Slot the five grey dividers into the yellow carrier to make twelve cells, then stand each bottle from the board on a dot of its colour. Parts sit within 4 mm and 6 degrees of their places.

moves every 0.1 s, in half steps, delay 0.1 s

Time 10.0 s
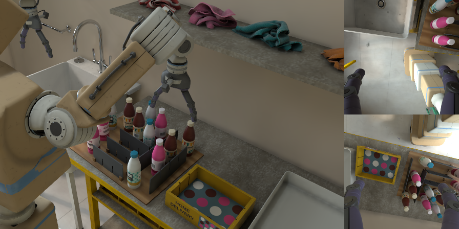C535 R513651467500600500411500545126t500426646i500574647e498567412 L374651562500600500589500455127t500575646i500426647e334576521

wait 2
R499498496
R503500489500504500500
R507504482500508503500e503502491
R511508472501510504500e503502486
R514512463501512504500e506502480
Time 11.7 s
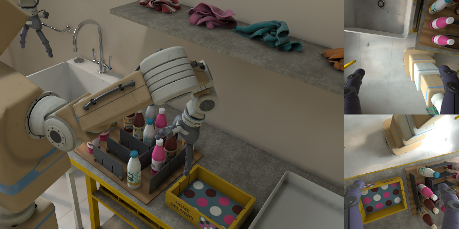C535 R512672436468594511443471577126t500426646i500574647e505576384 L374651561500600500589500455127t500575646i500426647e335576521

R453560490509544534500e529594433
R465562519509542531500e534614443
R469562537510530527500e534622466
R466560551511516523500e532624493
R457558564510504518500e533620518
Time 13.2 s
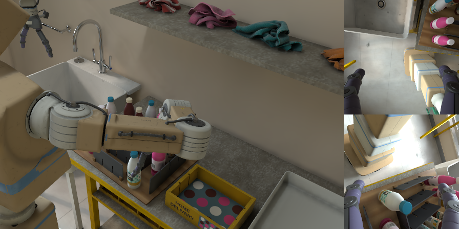C535 R475708475443581511449455573126t500426646i500574647e521628418 L374651562500600500589500455127t500575646i500426647e334576521

R524486538498476459500e475440588
R536478535498480459500e467440577
R540474531497484460500e469444565
R543470528500486460500e468446555
R544468524501490465500e468450544
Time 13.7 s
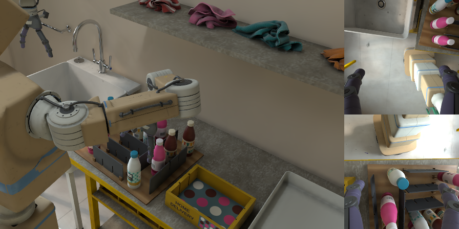C535 R484705484472596500425478562126t500426646i500574647e516616435 L374651562500600500589500455127t500575646i500426647e334576521

R540468519501492470500e469456537
R533472515501494476500e475462526
R527474513501496482500
R516482507500498489500
R506490503500498494500
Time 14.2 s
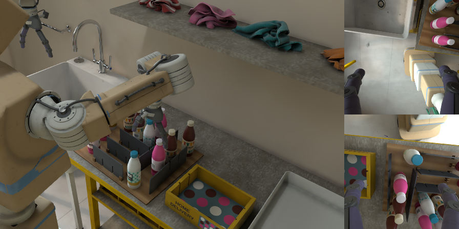C535 R495697490497600500417498556126t500426646i500574647e509604442 L373651562500600500589500455127t500575646i500426647e334576521

R501496499500500497500
hold
hold
hold
hold
R496496496
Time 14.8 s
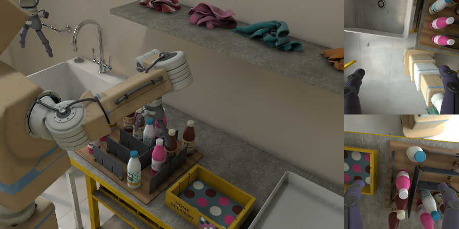C535 R496697490500600500417500556126t500426646i500574647e508603443 L374651562500600500589500455127t500575646i500426647e334576521

hold
R496496496
hold
hold
R490508510t500503500i500497500
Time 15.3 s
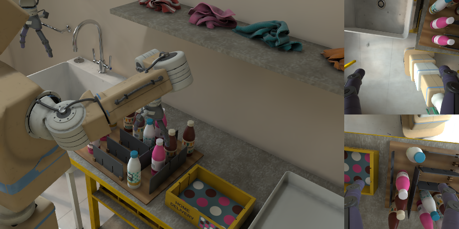C535 R496696490500600500417500556126t500426646i500574647e509603442 L374651562500600500589500455127t500575646i500426647e334576521

R482522521500504500500t500512500i500488500
R475532531500506500500t500512500
R469538537501506499500t500510500i500489500
R472532531501504499500t500507500i500490500
R480522520501504499500t500505500i500489500
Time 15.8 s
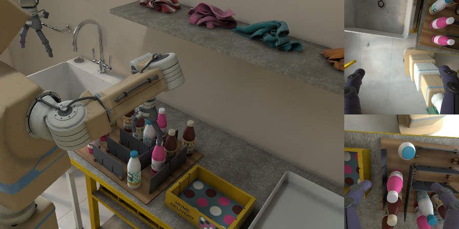C535 R490705499500600499420500559102t500440647i500559647e502610452 L373651562500600500589500455127t500575646i500426647e334576521

R490510510t500505500i500489500
Rt500506500i500489500
R499498496501500501500t500507500i500489500
Rt500508500i500489500
Rt500508500i500489500
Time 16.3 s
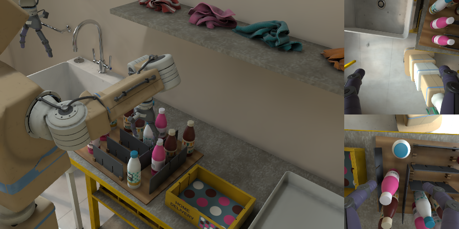C535 R489707500500600500420500560079t500449647i500544647e501611453 L373651562500600500589500455127t500575646i500426647e334576521

Rt500508500i500488500
Rt500508500i500488500
R500496497t500508500i500487500
Rt500511500i500487500
Rt500512499i500488499
